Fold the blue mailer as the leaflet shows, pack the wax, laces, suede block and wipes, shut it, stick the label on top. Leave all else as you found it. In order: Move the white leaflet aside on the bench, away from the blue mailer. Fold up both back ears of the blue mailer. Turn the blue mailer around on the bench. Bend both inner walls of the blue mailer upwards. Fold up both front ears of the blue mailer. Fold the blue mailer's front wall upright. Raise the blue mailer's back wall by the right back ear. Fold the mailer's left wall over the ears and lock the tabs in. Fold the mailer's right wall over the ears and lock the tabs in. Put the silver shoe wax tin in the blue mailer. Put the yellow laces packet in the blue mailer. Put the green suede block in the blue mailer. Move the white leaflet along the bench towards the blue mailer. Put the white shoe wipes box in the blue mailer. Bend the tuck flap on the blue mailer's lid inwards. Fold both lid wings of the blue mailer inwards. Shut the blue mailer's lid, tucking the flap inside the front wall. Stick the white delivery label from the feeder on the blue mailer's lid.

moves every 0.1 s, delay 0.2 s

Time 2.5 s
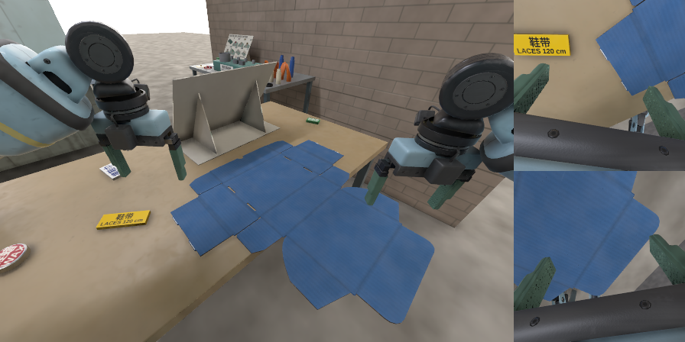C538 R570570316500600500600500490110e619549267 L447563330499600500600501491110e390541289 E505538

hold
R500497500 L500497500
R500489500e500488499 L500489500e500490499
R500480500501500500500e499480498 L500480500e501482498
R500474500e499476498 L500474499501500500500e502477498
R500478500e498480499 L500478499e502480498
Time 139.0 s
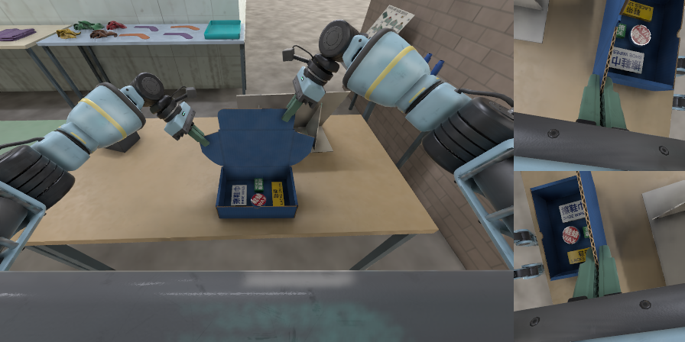C549 R520582374453588498501502600002e584548309 L459606374557582498499498400002e402564303 E500549

R500504487525500500500 L501500496504500500500
R500505487529500500500 L500501497503500500500
R500505486531500500500 L500500497503500500500
R500506487529499500500e529512480 L500501496504500499500
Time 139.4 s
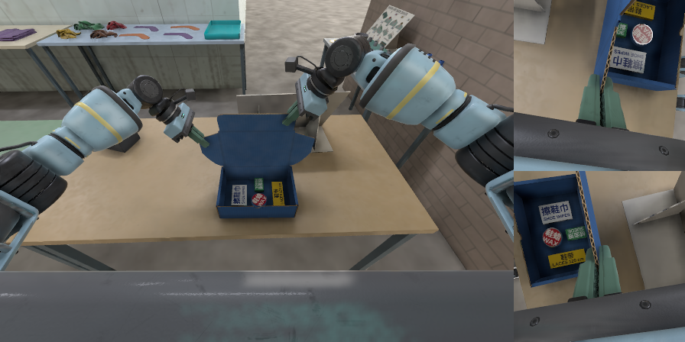C549 R520582369454585525501472596002e600552303 L460607373557582503500504400002e398566301 E500549

R499507489527499500500e522514482 L500501495504500499500e489500493
R499507490526499500500 L500501495504500499500
R499508491526500500500 L500501495504500500500
R499508492526500500500
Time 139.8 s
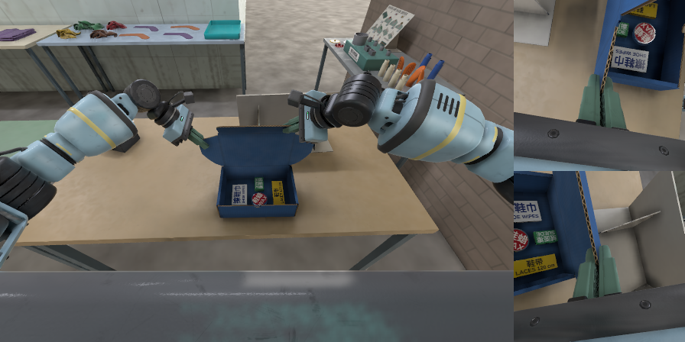C549 R520584364453567558501435576002e612558294 L459607372557582508500510401002e394566298 E500549

R498508493527500499500 L500500498500501499500
R498509493527500499500
R498509493527500499500
R498509495526499500500e494548473 L501500500
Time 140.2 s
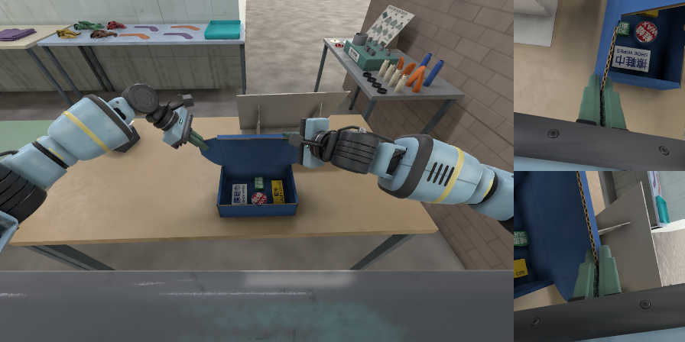C549 R520587360453540579501411545002e617570286 L459607370557581512500514401002e391567296 E500549

R497509497526499499500e487555467
R497508497526499499500e480559461
R498508498523499499500e479549464
R498507499518499499500e480536472
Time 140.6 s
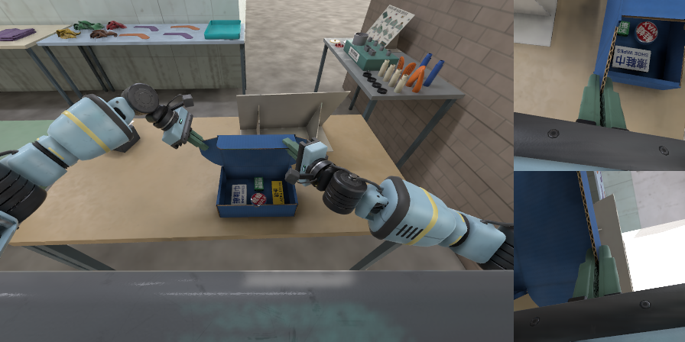C549 R520591359454507589501400508002e614591275 L459607370557582511499514401002e392567296 E500549

R498506500515499499500
R497506500513499499500
R498506499510499499500
R498505499506499499532
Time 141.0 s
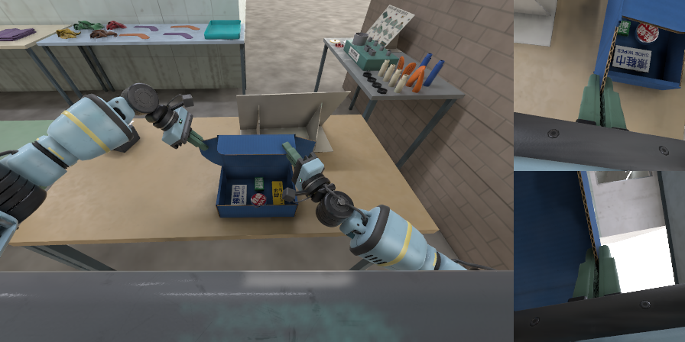C549 R520593359454482587501402480002e605608261 L459607370557582511499514401002e392566296 E500549

R498502500499499499500
R499499500493499499500
R500497500490500500500e516485513
R500497500489500500500
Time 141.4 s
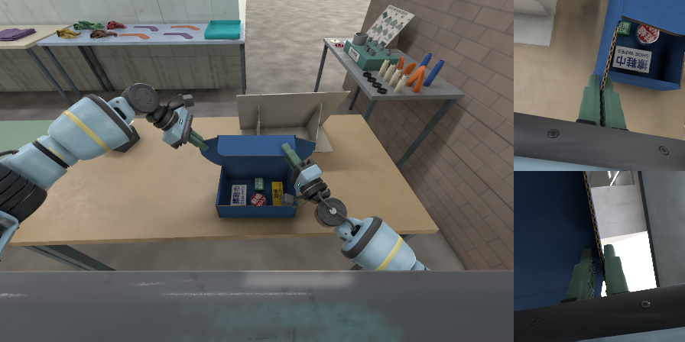C549 R520594358454474585501404471019e600613257 L459607370556582511499514401002e392566296 E500549

R500497500489500499500
R500497500489500499500
R502497500487500500500e517472520
R509494500482500500500
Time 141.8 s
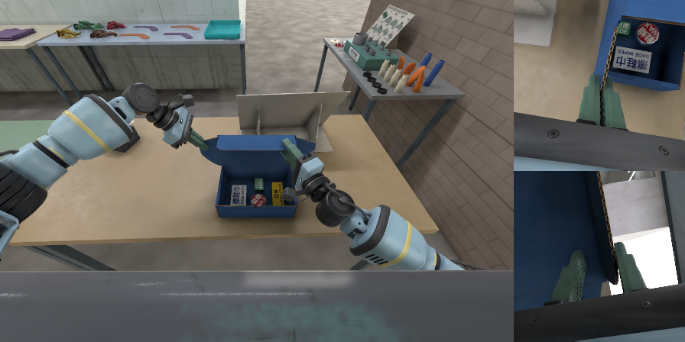C549 R520592358454488588500401486035e607606263 L460607370557582511499514401002e392566296 E500549

R516491501477500500500e528451524
R518492500474500500500e526449521
R520493500474500500506e524448516
R524492502475500500500e523447510
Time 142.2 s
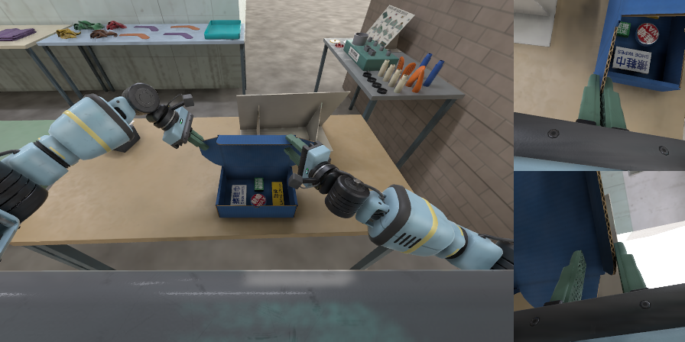C549 R523590358453510588500401512034e616590272 L460607370557582511499514401002e392567297 E500549

R529492503475500500500
R528495505475500501500
R524500506474499501500
R521503508473499502500
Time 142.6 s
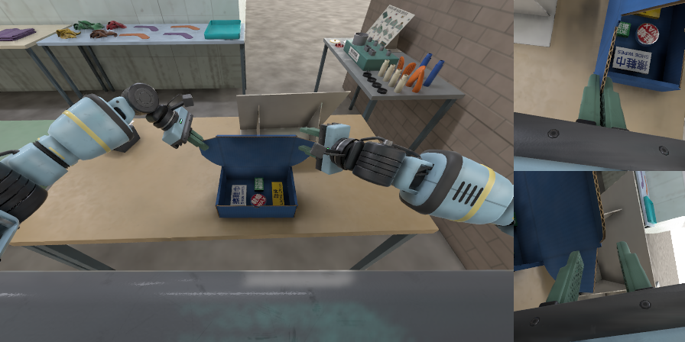C549 R533587359454541578500412547040e626569277 L459607370557581511499514401002e392567296 E500549

R518507510471499503500e493493511
R514514512468498504500e484505518
R511519512466497505500
R510517513466497506500
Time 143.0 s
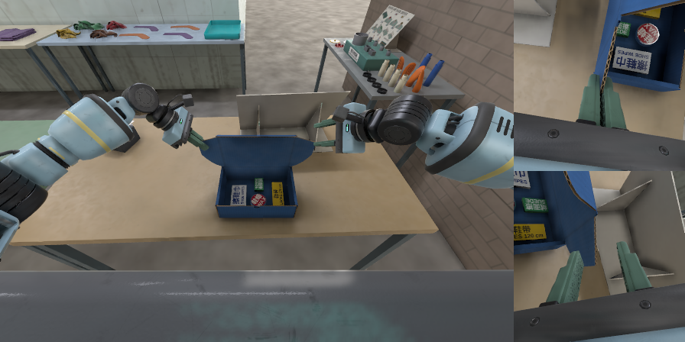C549 R543588362452567557502436577040e627559279 L460607370557581511499514401002e392567297 E500549

R503520511472498505500
R492527509482499503500
R486529506491499501500
R485525504497500500460
